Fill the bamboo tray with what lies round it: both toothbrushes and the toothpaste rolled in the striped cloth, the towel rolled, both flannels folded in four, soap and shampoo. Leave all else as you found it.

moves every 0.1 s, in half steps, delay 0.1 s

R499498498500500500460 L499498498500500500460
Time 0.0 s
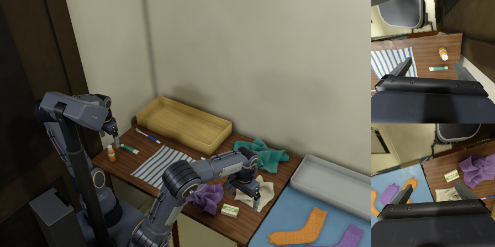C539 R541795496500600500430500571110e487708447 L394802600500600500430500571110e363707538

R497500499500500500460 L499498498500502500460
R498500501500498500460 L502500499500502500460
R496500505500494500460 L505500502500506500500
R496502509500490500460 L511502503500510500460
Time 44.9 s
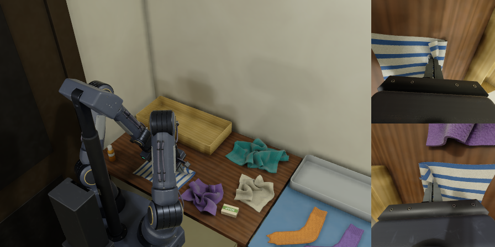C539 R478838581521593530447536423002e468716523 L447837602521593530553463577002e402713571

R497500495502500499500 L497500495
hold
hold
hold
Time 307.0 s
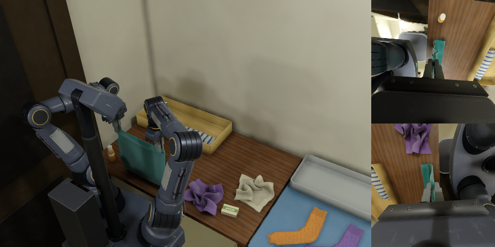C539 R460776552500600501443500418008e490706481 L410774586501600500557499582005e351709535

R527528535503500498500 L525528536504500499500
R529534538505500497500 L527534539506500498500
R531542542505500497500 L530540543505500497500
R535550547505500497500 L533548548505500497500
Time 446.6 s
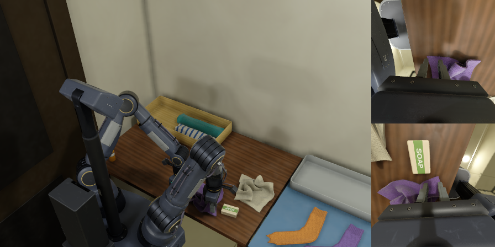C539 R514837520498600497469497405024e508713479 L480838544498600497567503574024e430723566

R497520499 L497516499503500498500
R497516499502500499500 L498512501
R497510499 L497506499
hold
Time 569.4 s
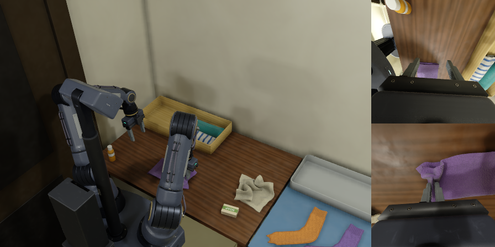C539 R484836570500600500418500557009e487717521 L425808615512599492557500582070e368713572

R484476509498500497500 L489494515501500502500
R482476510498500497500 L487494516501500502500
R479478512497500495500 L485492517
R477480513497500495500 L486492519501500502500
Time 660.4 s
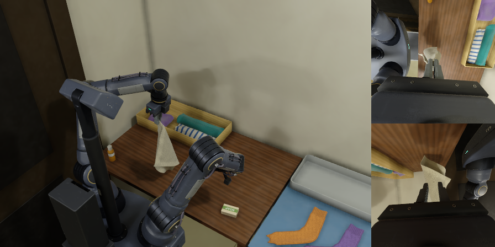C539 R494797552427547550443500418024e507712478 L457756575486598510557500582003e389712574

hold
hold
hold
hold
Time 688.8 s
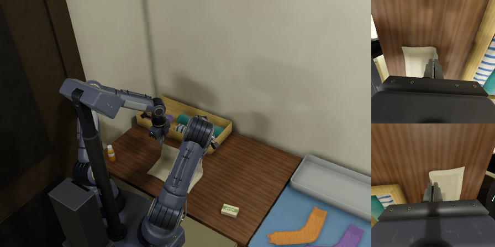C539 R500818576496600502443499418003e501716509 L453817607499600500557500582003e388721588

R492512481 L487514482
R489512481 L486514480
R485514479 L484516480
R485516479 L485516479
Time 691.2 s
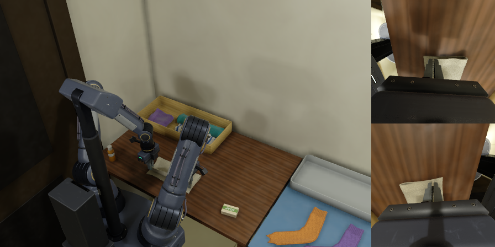C539 R487838556497600502443499418003e498715511 L440838588500600500557501582003e388721587

L498502497
hold
R499498498
hold
R499498498499500498523 L499500498500500500523
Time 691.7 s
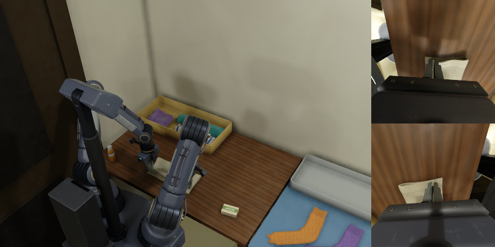C539 R487839556497600502443499418003e498715511 L440839587500600500557500582003e389721587

L499498498
hold
R498498497 L498498497502500499500
R497496495502502499500 L497498495
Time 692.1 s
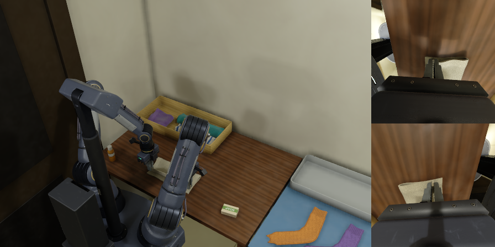C539 R487839556497600501443499418013e497715511 L440839587500600500557500582010e388721587

L497496495
R497494495502500499508 L498494497500500500504
R497488495500500500500 L497490495
R495482493500502500500 L495484493
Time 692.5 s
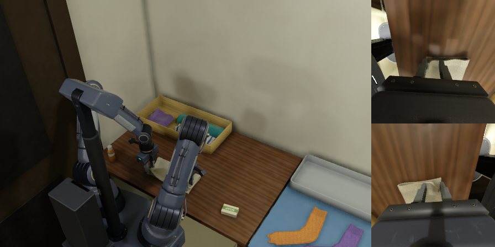C539 R486838555498600502443500418034e496715511 L439838587500600500557500582030e388720586

R495474493500504500500 L493478493
R495470493500506500500 L494472495
R497468495500508500500 L495468496
R497474495500510500512 L494468499500500500530
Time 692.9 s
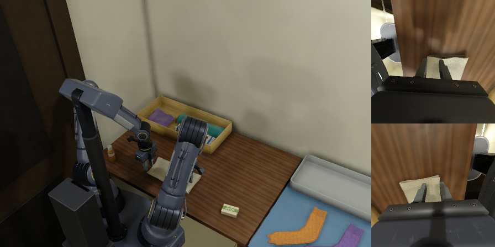C539 R486833554498600502440500420034e496713506 L438833586500600500557500582030e385718583

R498480497500512500500 L494470502
R499486498500512500500 L493472507
R499488503500516500500 L491472516499500498500
R501490504498518501500 L490472521
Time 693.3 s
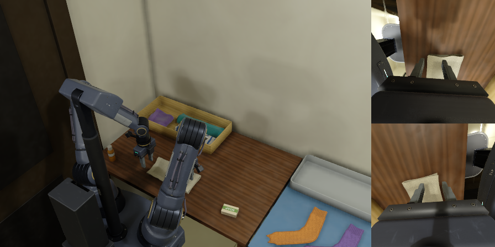C539 R485829554498600502434500425046e495711502 L437827587500600500557500582052e380715580

R501490504497520499500 L488472528499500498500
R502492506499522498500 L487472531499500498500
R502492506499526498500 L483472536498500497500
R502492506499528498500 L484470540498500497500
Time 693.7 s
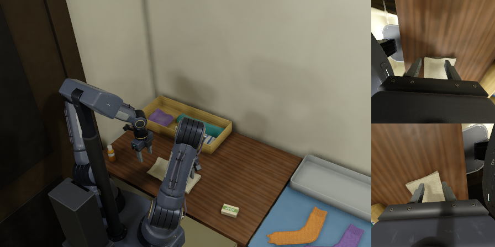C539 R486827555499600501423500436046e494710502 L434821593502600499557500582060e375714577

R501492509499528498500 L482472541498500497500
R501494509500528500500 L482474541
R501494509500528500500 L482474544501500497500
R503494508499530498500 L482474544501500497500
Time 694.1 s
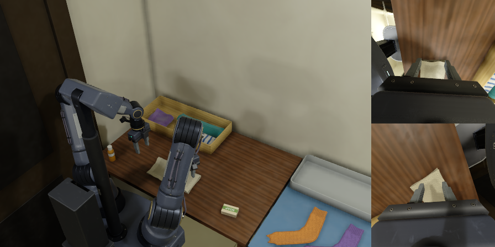C539 R486826557499600500411499454046e492710503 L431816602504600497557500582060e371714575

R502496506499530498500 L481476540498500497500
R500498507499528498500 L482478537
R500498507500526500500 L485480535
R502498506502526499503 L486480532500500500512
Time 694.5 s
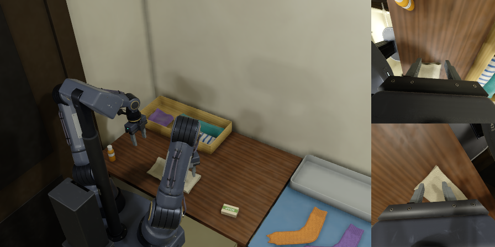C539 R486825559500600499404500473046e490710505 L427811611506600496557500582060e368714574

R502498506502526499500 L485482527
R501500504500528500500 L485482527
R501502504500528500500 L482484527
R501504504500530500500 L485484527
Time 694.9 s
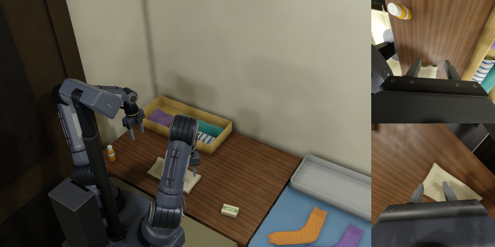C539 R487825561500600500400500493049e488710506 L424808617506600496557500582060e367714574

R499504506500530500500 L484484526
R502506506500532500500 L482484527
R502506506502532499500 L482484527
R501506504502530499500 L485486525
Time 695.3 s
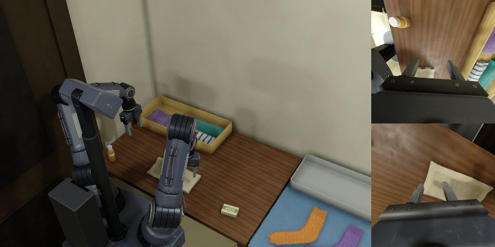C539 R487827562501600499401501515049e486711509 L420805623506600496557500582072e366714574

R499508503500530500500 L485486525501500502500
R501508504500530500500 L484486523
R501508504501528502500 L486488522
R501506504501526502500 L485488520
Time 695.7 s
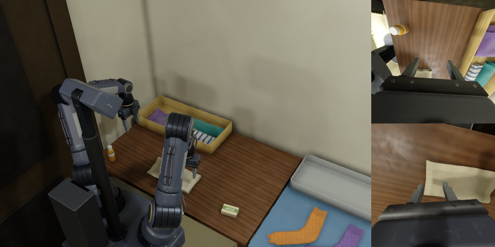C539 R487828564501600500407501536049e484711511 L417802629505600496557500582072e366715575

R502506503500524500500 L488488518503500501500
R499506503500522500500 L489490515e495506506
R500506500500518500500 L491492511
R500504500500516500500 L492492510
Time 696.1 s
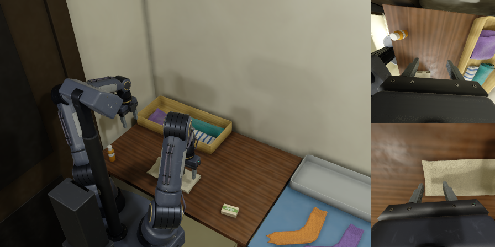C539 R487830565500600500414500551049e483712513 L414800633505600497557500582072e366716576

R500502500502510499500 L495494506
R500500500502506499500 L498496504
L498498501
hold
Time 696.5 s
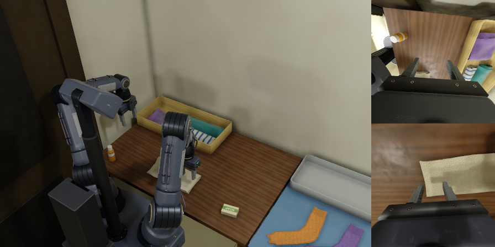C539 R487830565501600500418501557049e481712514 L414799635505600497557499582072e365716577

R501500497
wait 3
L501498494
R503498498
hold
hold
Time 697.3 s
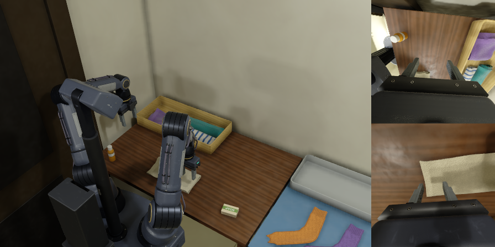C539 R487831565501600500418501557049e481712514 L414799634505600497557500582072e365716577

hold
R499504498
R499512498500498500500
R499520498499496503500
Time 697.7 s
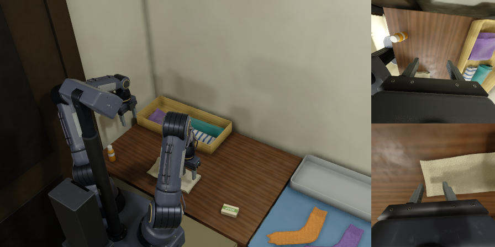C539 R487831565501600500418501557049e482712514 L414799634505600497557499582072e365716577

R499524498499496503500
R499526498500496500500
R499524498
R499522498
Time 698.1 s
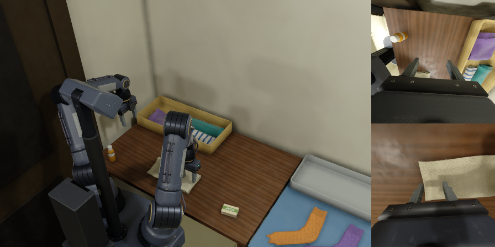C539 R487836565500600499416500554049e482714518 L414799634505600497557500582072e365716577

R499518498
R499514498
R501510497
hold
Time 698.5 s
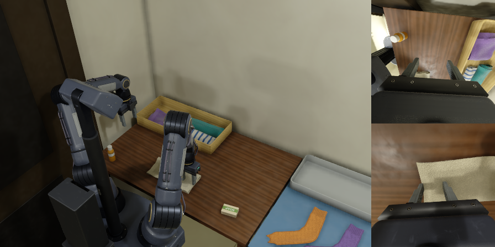C539 R487840565500600500416500554049e482716522 L414799634505600497557499582072e365716577

R501500497501500502497
R501500497501500502509
R501500497500500500500
hold
